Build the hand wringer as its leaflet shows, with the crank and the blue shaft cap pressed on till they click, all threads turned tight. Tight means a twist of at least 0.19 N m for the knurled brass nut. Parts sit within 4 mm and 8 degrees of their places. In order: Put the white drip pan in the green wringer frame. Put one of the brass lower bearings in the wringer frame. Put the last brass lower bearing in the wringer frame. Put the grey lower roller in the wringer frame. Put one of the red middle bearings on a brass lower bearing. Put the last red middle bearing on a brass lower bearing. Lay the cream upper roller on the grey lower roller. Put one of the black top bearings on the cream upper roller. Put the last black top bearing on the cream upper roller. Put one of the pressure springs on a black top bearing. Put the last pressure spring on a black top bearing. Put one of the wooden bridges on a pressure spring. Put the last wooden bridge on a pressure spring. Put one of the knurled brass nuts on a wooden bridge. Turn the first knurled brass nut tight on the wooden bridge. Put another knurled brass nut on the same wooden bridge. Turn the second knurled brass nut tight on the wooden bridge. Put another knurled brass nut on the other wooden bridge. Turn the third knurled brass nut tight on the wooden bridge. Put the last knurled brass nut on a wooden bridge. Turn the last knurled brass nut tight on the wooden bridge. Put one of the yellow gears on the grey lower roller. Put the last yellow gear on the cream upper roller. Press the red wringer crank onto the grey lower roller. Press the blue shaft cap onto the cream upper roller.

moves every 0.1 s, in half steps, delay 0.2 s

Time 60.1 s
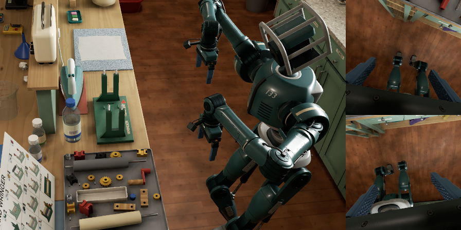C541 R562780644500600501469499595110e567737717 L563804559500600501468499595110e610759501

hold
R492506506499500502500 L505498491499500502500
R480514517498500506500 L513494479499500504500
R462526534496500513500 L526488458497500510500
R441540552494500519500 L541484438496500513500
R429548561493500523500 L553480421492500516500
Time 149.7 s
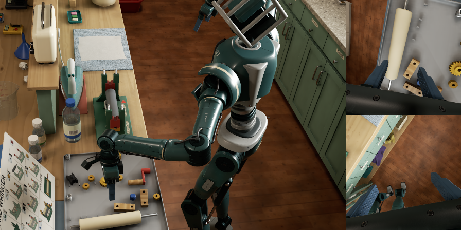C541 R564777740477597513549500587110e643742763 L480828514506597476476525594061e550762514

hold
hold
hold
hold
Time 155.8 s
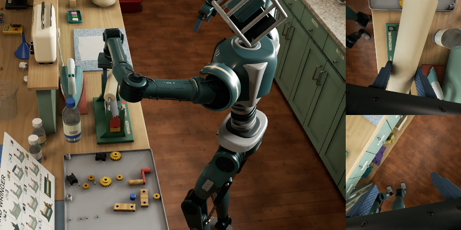C541 R564777740477597513549500587110e643742763 L467795639501600497400501498045e493744570

L496538511504486501500
L498520499
hold
L500498500
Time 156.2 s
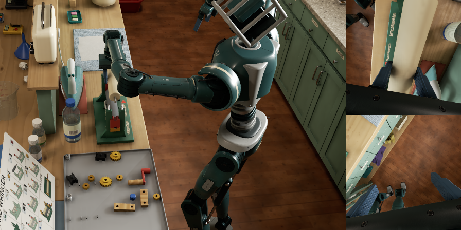C541 R563777740477597513549500587110e643742763 L466804649500600500402500481045e490748577

hold
hold
hold
L501494498
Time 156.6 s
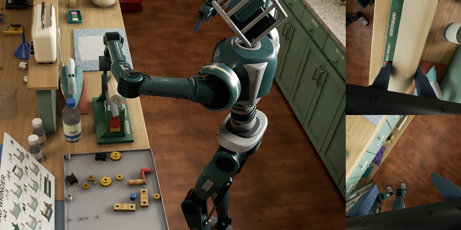C541 R564777740477597513549500587110e643742763 L466806649500600500402500481045e490748577

hold
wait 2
L502500501500498500500
L502506501
L502516501
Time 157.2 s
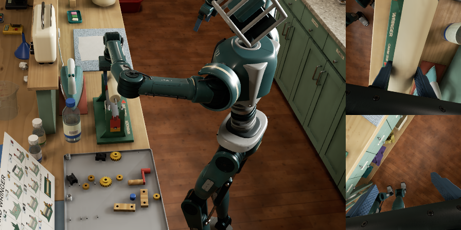C541 R564777740477597513549500587110e643742763 L466805649500600500402500481045e490748577

L502522501499500502500
L500526500
L500530500
L500536500
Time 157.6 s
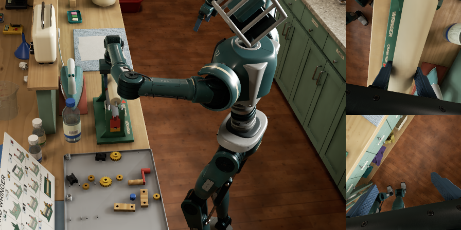C541 R564777740477597513549500587110e643742763 L467810649500600500402500480045e490750577

L499538502
L502530501
L502520501
hold
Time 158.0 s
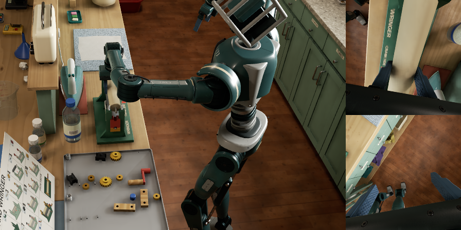C541 R563777740477597513549500587110e643742763 L466819649500600500402500480045e490753578

L500500500
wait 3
L502498501
L500502500
L500506500
